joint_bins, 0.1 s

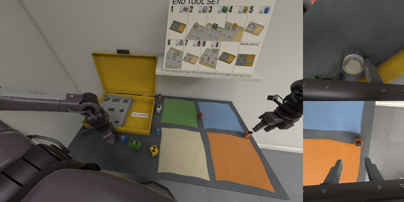R joints 113 39 -135 63 -71 29 -91, 589 -399 133, 0 0 -100, 38 -92 0, 50. L joints -8 107 -20 134 -58 -6 99, 284 352 37, 0 0 -100, 52 85 0, 47. Torso joints 655. Base. Head 22 45. Camera 131 31 608, 65 26 -71, 37 -93 0

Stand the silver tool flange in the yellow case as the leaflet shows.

128 128 128 128 128 128 128 116 130 130 127 129 128 130 129 86 128 128 128 128 128 128
